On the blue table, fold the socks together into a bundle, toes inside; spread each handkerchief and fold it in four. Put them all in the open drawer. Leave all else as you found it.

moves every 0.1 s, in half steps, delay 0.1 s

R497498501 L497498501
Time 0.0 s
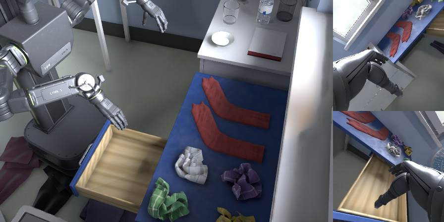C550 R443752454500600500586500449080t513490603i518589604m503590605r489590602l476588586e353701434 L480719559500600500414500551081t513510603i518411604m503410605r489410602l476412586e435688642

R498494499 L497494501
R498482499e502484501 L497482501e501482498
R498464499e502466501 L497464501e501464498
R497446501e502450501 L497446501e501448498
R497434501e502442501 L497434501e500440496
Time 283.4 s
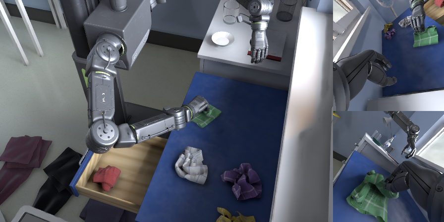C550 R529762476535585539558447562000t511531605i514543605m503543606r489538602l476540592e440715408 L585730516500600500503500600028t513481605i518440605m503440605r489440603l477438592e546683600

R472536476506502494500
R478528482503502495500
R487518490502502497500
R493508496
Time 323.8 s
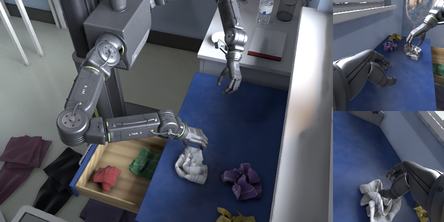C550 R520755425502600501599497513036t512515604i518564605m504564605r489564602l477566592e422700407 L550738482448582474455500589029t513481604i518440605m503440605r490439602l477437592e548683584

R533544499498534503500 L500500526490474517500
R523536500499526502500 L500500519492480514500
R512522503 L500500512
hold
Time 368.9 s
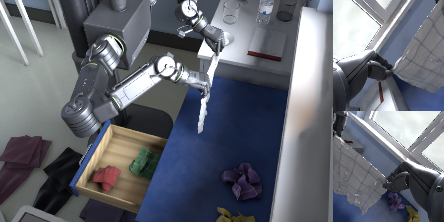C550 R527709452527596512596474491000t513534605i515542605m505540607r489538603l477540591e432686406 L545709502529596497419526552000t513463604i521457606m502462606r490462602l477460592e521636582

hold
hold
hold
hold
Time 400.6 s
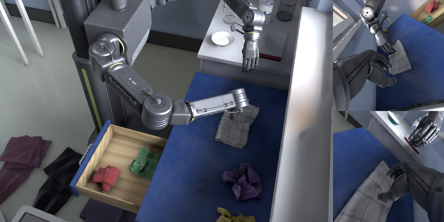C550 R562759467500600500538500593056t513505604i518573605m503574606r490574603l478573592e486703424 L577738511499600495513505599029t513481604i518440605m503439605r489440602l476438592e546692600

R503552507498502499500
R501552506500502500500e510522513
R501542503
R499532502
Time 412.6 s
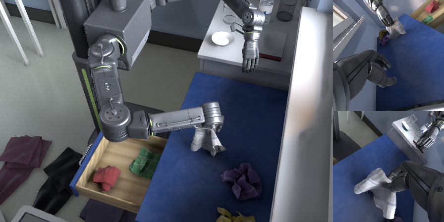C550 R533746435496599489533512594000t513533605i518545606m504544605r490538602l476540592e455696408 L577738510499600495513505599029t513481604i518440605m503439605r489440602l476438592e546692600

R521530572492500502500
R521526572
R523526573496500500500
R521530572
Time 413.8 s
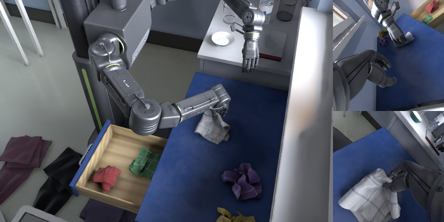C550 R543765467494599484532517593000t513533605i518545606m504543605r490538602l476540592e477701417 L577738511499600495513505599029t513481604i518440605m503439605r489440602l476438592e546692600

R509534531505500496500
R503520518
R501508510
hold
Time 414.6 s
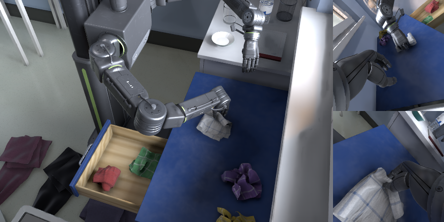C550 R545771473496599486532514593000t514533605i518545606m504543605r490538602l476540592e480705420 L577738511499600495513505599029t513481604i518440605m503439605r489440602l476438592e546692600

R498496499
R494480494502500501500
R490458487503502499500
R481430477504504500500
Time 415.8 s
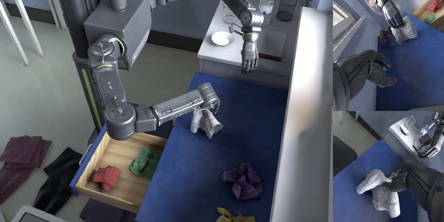C550 R530745455497600492537509593000t514534605i518545606m504543605r490538602l476540592e459695409 L576738508499600495510505599029t513481604i518440605m503439605r489440602l476438592e547691599

R414468422 L479494469500492500500e503484480
R412474422502502501500 L477492465500492500500
R412478422 L476492462500490500500
R409486423 L476494462500490500500
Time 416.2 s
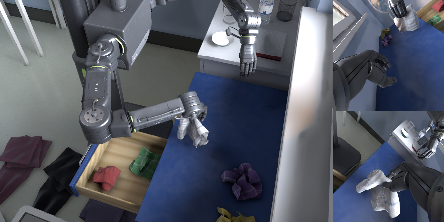C550 R516740442498600493538507592000t514534605i518545606m504543605r490538602l476540592e441695406 L572737502500600495506505600029t513481604i518440605m503439605r489440602l476438592e547689596

R408492425 L476494459498490499500
R408498425500502500500 L476494459498492499500
R407500426 L474494458498492499500
R406504428 L473494455500492500500
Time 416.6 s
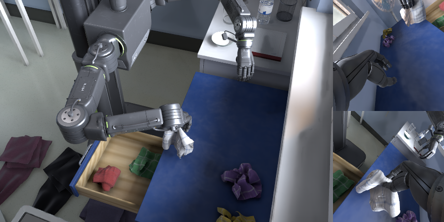C550 R502739430498600494539506592000t514534605i518545606m504543605r490538602l476540592e424695406 L569736495500600495501505600029t513481604i518440605m503439605r489440602l476438592e548687592

R403508429 L472494454500492500500e501480461
R404510431499502502500 L471494452500492500500
R404514431e428482529 L471494452500490500500e498486468
R404516431e437470529 L469494448498490499500e497478451
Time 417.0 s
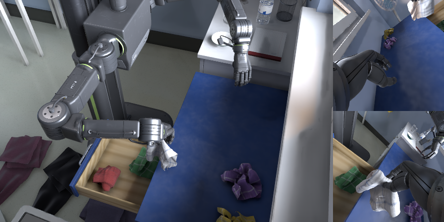C550 R486740418498600494540506592000t514534605i518545606m504543605r490538602l476540592e409695411 L564735487500600495496505600029t513481604i518440605m503439605r489440602l476438592e548684585

R404518431499502502500e444462529 L468496445498490499500
R405524432e455462527 L466496441500490500500
R408530436e464462525 L465496439500488500500
R418548442e478466517 L463496435500486500500
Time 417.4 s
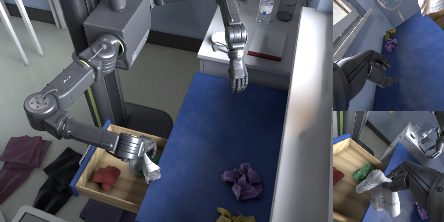C550 R470744406498600494541506591000t514534605i518545606m504543605r490538602l476540592e399690416 L559735478500600495490505599029t513481604i518440605m503439605r489440602l476438592e547680577

R431566453e496470507 L463496435498484499500
R448586466496500502500e512480496 L466498444498484499500
R464598478495500504500 L473498455498486499500
R479590489493500503500 L481498470
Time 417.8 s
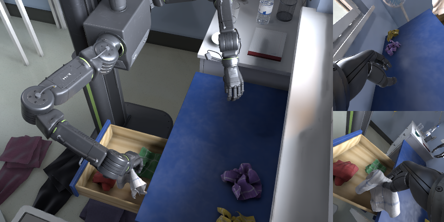C550 R460756398497600494541507591000t514534605i518545606m504543605r490538602l476540592e397685418 L553735467501600495482505598029t513481604i518440605m503439605r489440602l476438592e545677567

R489570495493500503500 L487498480500494500500
R496542500
hold
hold
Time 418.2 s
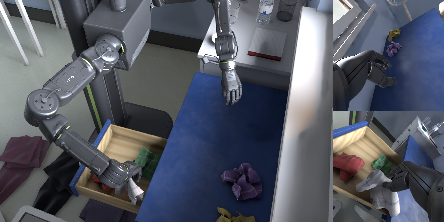C550 R458767397495600491540510591000t514534605i518545606m504543605r490538602l476540592e400686416 L551734464501600495478505597029t513481604i518440605m503439605r489440602l476438592e543675562

hold
R498498503
hold
hold
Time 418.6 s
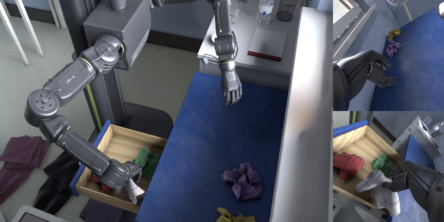C550 R458767397495599491540510591000t514534605i518545606m504543605r490538602l476540592e400686416 L551734464501600495478505597029t513481604i518440605m503439605r489440602l476438592e543675562

hold
hold
R500498504
hold
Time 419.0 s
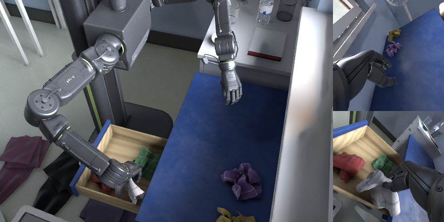C550 R458767397495599491540510591000t514534605i518545606m504543605r490538602l476540592e400686416 L551734464501600495478505597029t513481604i518440605m503439605r489440602l476438592e543675562

hold
hold
R496506500498500499500
R495518497497500501500
R492534498494502501500
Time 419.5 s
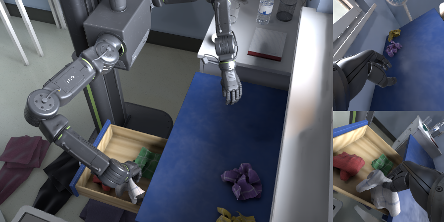C550 R457768397496599491540510591000t514534605i518545606m504543605r490538602l476540592e400686416 L551734464501600495478505597029t513481604i518440605m503439605r489440602l476438592e543675562

R493544503492502502500
R498544518492502502500
R508536533492500502500
R512530545
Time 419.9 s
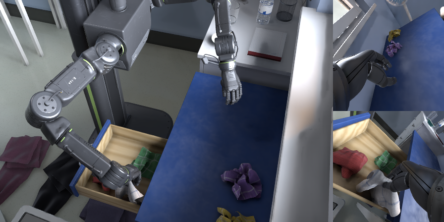C550 R457775398494599487541514590000t514534605i518545606m504543605r490538602l476540592e401687415 L551734464501600495478505597029t513481604i518440605m503439605r489440602l476438592e543675562

R516528550494500501500 L500498504
R516530547497500501500
R515534544
R513540541
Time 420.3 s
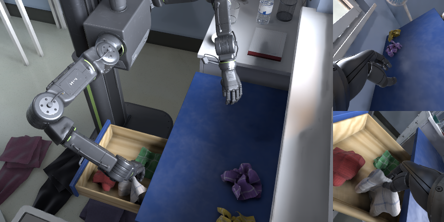C550 R460780405493599484541517590000t514534605i518545606m504543605r490538602l476540592e402687414 L552734464501600495478505597029t513481604i518440605m503439605r489440602l476438592e543675562

R511544540
R510546534
R508548529
R506550525503500499500
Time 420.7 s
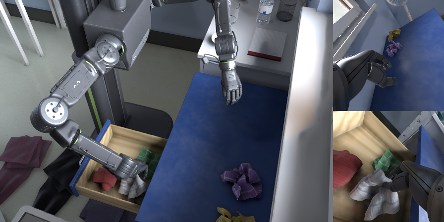C550 R462788411493599484541517590000t514534605i518545606m504543605r490538602l476540592e405690412 L552734464501600495478505597029t513481604i518440605m503439605r489440602l476438592e543675562

R505550519504500498500
R503544514504500498500
R501534510504500498500
R501520506
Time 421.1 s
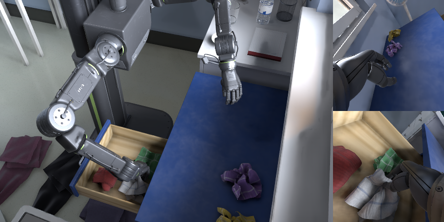C550 R463796414494599486541515590000t514534605i518545606m504543605r490538602l476540592e409694411 L552734464501600495478505597029t513481604i518440605m503439605r489440602l476438592e543675562

hold
hold
hold
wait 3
R496486500501500498500
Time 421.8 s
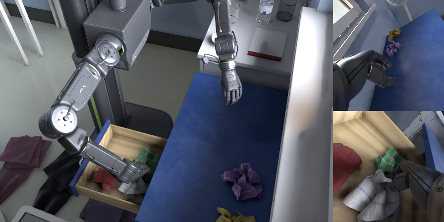C550 R463798414494599487541514590000t514534605i518545606m504543605r490538602l476540592e411696410 L552734464501600495478505597029t513481604i518440605m503439605r489440602l476438592e543675562

R493472496504498498500
R488454493507498497500
R486442489509498496500
R485436486509500496500
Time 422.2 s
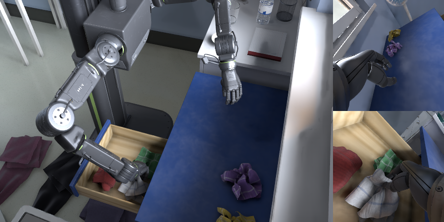C550 R462793413496599490541511591000t514534605i518545606m504543605r490538602l476540592e409694411 L552734464501600495478505597029t513481604i518440605m503439605r489440602l476438592e543675562

R484432483509500496500
R484432483508500495500
R484430481507500497500
R485432482507500497500
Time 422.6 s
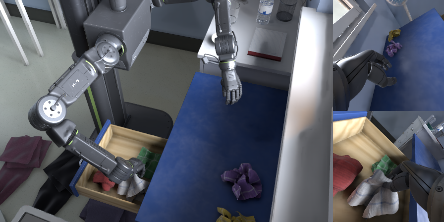C550 R459782411498600494541506591000t514534605i518545606m504543605r490538602l476540592e404689413 L552734464501600495478505597029t513481604i518440605m503439605r489440602l476438592e543675562

R485432479507500497500
R488432478507500497500
R486434477507500497500
R490444482
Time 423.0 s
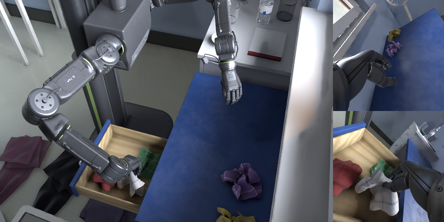C550 R457771407500600498541502591000t514534604i518546606m504543605r490538602l476540592e399685416 L552734464501600495478505597029t513481604i518440605m503439605r489440602l476438592e543675562

R492458486
R495474492
R497486498502500501500
hold
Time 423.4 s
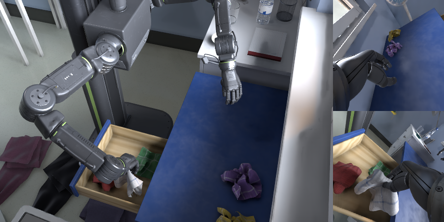C550 R456765405501600500541500591000t514534604i518546606m504543605r490538602l476540592e397683418 L552734464501600495478505597029t513481604i518440605m503439605r489440602l476438592e543675562

R499498502
hold
hold
hold
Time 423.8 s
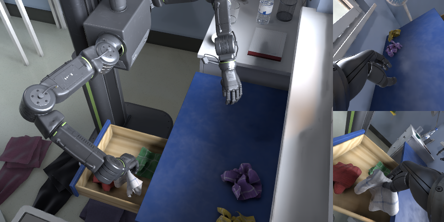C550 R456764404500600500541500591000t514534604i518546606m504543605r490538602l476540592e397683418 L552734464501600495478505597029t513481604i518440605m503439605r489440602l476438592e543675562

hold
hold
hold
hold
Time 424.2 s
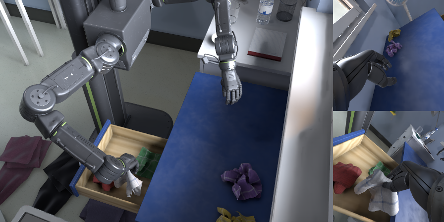C550 R456764404500600500541500591000t514534604i518546606m504543605r490538602l476540592e397683418 L552734464501600495478505597029t513481604i518440605m503439605r489440602l476438592e543675562

hold
hold
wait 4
R496498495500494500500
R494498487500488500500
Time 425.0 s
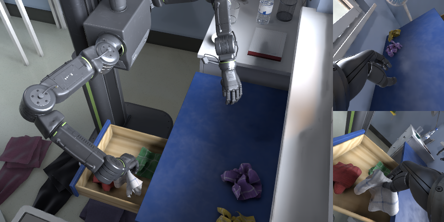C550 R456764404500600500541500591000t514534604i518546606m504543605r490538602l476540592e397683418 L552734464501600495478505597029t513481604i518440605m503439605r489440602l476438592e543675562

R492500479500478500500
R491502473498472499500
R491506473498468499500
R492508474500466500500
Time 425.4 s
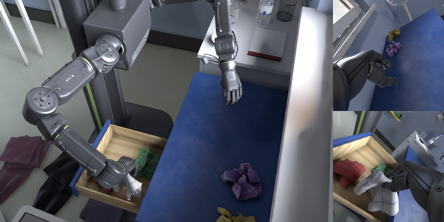C550 R455765401501600500529500596000t514534604i518545606m504543605r490538602l476540592e399684416 L552734464501600495478505597029t513481604i518440605m503439605r489440602l476438592e543675562

R495512481500466500500
R497516486499466502500e531512484
R499524494494466501500e531510484
R502532501492468502500e526508488
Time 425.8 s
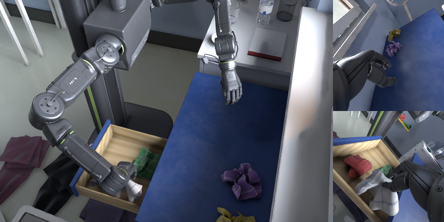C550 R454767397500600500511500599000t514534604i518545606m504543605r490538602l476540592e403687414 L552734464501600495478505597029t513481604i518440605m503439605r489440602l476438592e543675562

R505538515486474501500
R509540527481482500500
R514534539478490498500
R516526550478496498500
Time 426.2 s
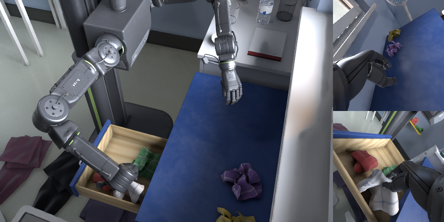C550 R455774399500600492496508600000t514534604i518545606m504543605r490538602l476540592e407688412 L552734464501600495478505597029t513481604i518440605m503439605r489440602l476438592e543675562

R518520555480500497500
R516520557480500497500
R517526553479500499500
R515532549479500499500
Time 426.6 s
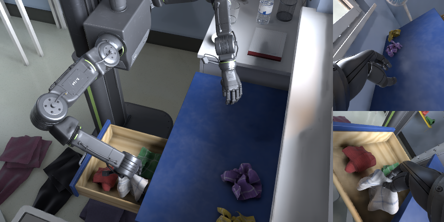C550 R458778407501598480495520598000t514534604i518545606m504543605r490538602l476540592e406687413 L552734464501600495478505597029t513481604i518440605m503439605r489440602l476438592e543675562

R514538546479500499500
R512542542480500497500
R510548537480500497500
R509550531482500498500
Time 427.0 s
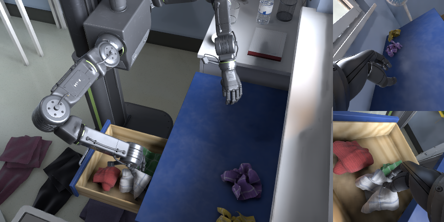C550 R460784414501595469495531595000t514534604i518545606m504543605r490538602l476540592e407688412 L552734464501600495478505597029t513481604i518440605m503439605r489440602l476438592e543675562

R508552529482500498500
R506552525482500498500
R505544519485500498500
R503534514489500498500
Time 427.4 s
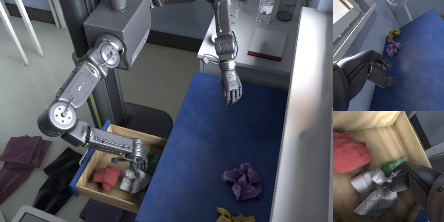C550 R462793417501591459496541591000t514534604i518545606m504543605r490538602l476540592e411693410 L552734464501600495478505597029t513481604i518440605m503439605r489440602l476438592e543675562

R502520508
hold
hold
hold
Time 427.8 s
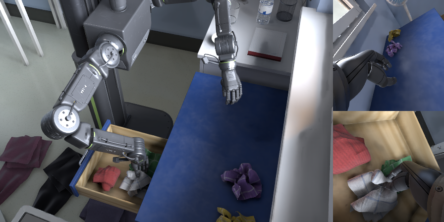C550 R462797419502590456496544590000t514534604i518545606m504543605r490538602l476540592e413696409 L552734464501600495478505597029t513481604i518440605m503439605r489440602l476438592e543675562

hold
hold
hold
R498498499
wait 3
R499500502
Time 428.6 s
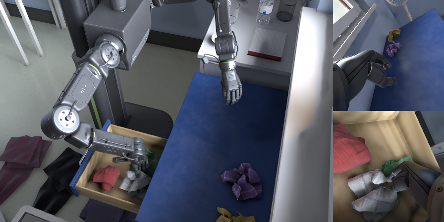C550 R462797418502590456496544590000t514534604i518545606m504543605r490538602l476540592e413695409 L552734464501600495478505597029t513481604i518440605m503439605r489440602l476438592e543675562

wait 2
R497484498504500500500
R494466491512502500500
R488442485522502502500
R483424485529504502500
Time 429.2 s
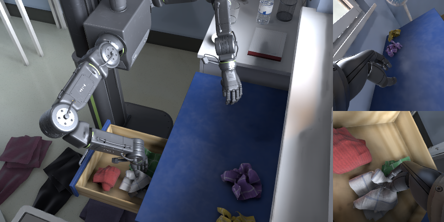C550 R462794418502592460496540591000t514535604i518545606m504543605r490538602l476540592e412694410 L552734464501600495478505597029t513481604i518440605m503439605r489440602l476438592e543675562

R481412488532504501500
R481408493531506500500
R482406498526504500500
R482406506523504500500
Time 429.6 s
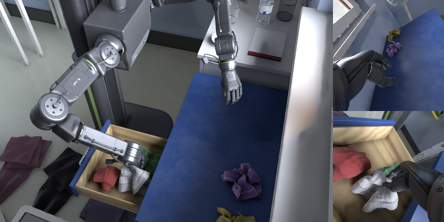C550 R459780416500597476498524597000t514534604i518545606m504543605r490538602l476540592e406686412 L552734464501600495478505597029t513481604i518440605m503439605r489440602l476438592e543675562

R481406512521504501500e460464527
R478410517519504500500e459468529
R469422528519506500500
R459440540519506500500
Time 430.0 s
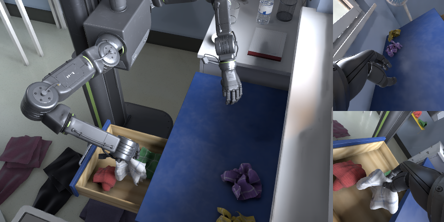C550 R455765418500599487501513599000t514534604i518545606m504543605r490538602l476540592e400679417 L552734464501600495478505597029t513481604i518440605m503439605r489440602l476438592e543675562

R452464555516506501500
R449484567513506501500
R447496575512504500500
R447506575509504501500
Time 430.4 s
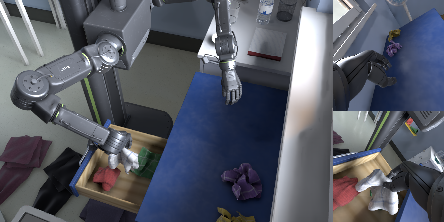C550 R448760427500600496504504600000t514534604i518545606m504543605r490538602l476540592e393674423 L552734464501600495478505597029t513481604i518440605m503439605r489440602l476438592e543675562

R448522565
R455538547504502500500
R466546528
R480544513
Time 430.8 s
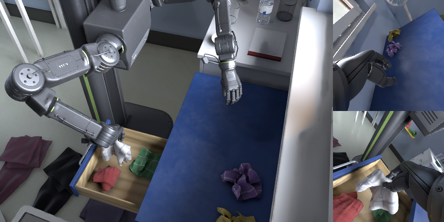C550 R440764437500600499505501600000t514534604i518545606m504543605r490538602l476540592e390670427 L552734464501600495478505597029t513481604i518440605m503439605r489440602l476438592e543675562

R490530505
hold
hold
hold
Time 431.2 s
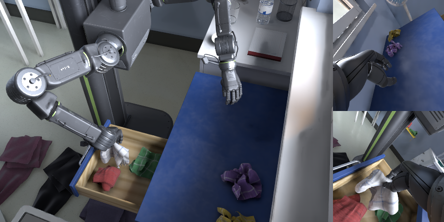C550 R438769438500600500506500600000t514534604i518545606m504543605r490538602l476540592e391671426 L552734464501600495478505597029t513481604i518440605m503439605r489440602l476438592e543675562

hold
hold
hold
hold
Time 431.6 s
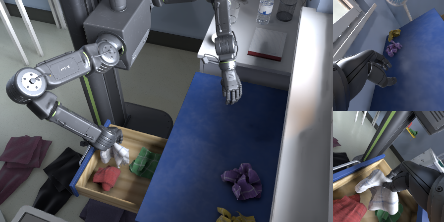C550 R438769438500600500506500600000t514534604i518545606m504543605r490538602l476540592e391672426 L552734464501600495478505597029t513481604i518440605m503439605r489440602l476438592e543675562

hold
R497508501
R497518498
R498530503
R501536510
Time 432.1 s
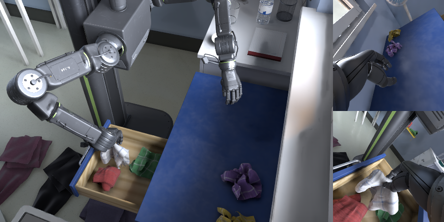C550 R438771437500600500506500600000t514534604i518545606m504543605r490538602l476540592e391672425 L552734464501600495478505597029t513481604i518440605m503439605r489440602l476438592e543675562

R506534525
R511526540
R515520549
R515518552
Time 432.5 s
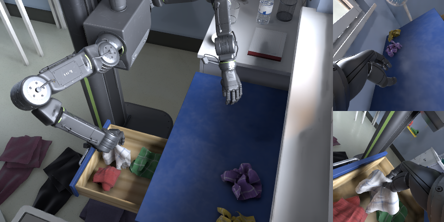C550 R439776441500600500506500600000t514534604i518545606m504543605r490538602l476540592e394675422 L552734464501600495478505597029t513481604i518440605m503439605r489440602l476438592e543675562

R515524549
R515530544503502499500
R514536539
R511538535506500499500
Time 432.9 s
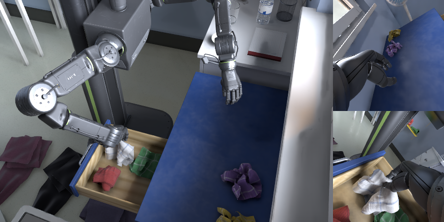C550 R442781449500600500506500600000t514534604i518545606m504543605r490538602l476540592e398679418 L552734464501600495478505597029t513481604i518440605m503439605r489440602l476438592e543675562

R508534529
R504528521504500500500
R502516513503500499500
R501508506
